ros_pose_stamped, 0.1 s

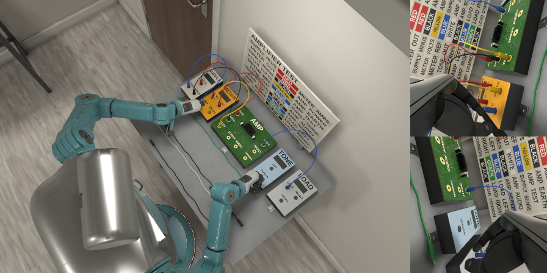R 509 -144 95, 28 -44 -85, 93 33 13, 6, tips 15 32 124, 16 62 125, 6 44 75. L 511 290 95, 33 38 -87, -91 37 -18, 6, tips 15 -32 124, 16 -61 125, 7 -44 74. Base. Camera 183 -246 1348, 21 29 -93, 81 -59 0
right_pose: {position: {x: 0.5093, y: -0.1444, z: 0.0946}, orientation: {x: 0.570, y: 0.776, z: -0.099, w: 0.252}}
right_gripper: {position: 0.0059}
right_thumb: {thumb_x: 0.0150, thumb_y: 0.0317, thumb_z: 0.1245}
right_index: {index_x: 0.0157, index_y: 0.0618, index_z: 0.1251}
right_middle: {middle_x: 0.0063, middle_y: 0.0435, middle_z: 0.0745}
left_pose: {position: {x: 0.5115, y: 0.2901, z: 0.0947}, orientation: {x: -0.557, y: 0.789, z: 0.063, w: 0.252}}
left_gripper: {position: 0.0059}
left_thumb: {thumb_x: 0.0153, thumb_y: -0.0315, thumb_z: 0.1244}
left_index: {index_x: 0.0156, index_y: -0.0613, index_z: 0.1251}
left_middle: {middle_x: 0.0065, middle_y: -0.0435, middle_z: 0.0741}
base: {forward: 0.0000, left: 0.0000, turn_left: 0.000}

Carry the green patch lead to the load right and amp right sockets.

right_pose: {position: {x: 0.5088, y: -0.1362, z: 0.0836}, orientation: {x: 0.563, y: 0.761, z: -0.153, w: 0.284}}
right_thumb: {thumb_x: 0.0145, thumb_y: 0.0313, thumb_z: 0.1244}
right_index: {index_x: 0.0150, index_y: 0.0628, index_z: 0.1249}
right_middle: {middle_x: 0.0062, middle_y: 0.0432, middle_z: 0.0741}
left_pose: {position: {x: 0.5103, y: 0.3138, z: 0.0837}, orientation: {x: -0.560, y: 0.766, z: 0.132, w: 0.286}}
left_thumb: {thumb_x: 0.0148, thumb_y: -0.0312, thumb_z: 0.1242}
left_index: {index_x: 0.0155, index_y: -0.0613, index_z: 0.1251}
left_middle: {middle_x: 0.0065, middle_y: -0.0434, middle_z: 0.0741}
base: {forward: 0.0000, left: 0.0001, turn_left: 0.000}
